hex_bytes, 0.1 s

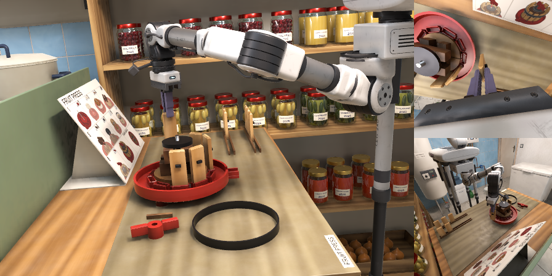R -131 243 1161, 1 100 1, -48 0 88, 9. Base. Camera 432, -2 27 96, 100 8 0

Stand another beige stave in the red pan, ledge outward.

8F67AB7F080880962EFFF800800800
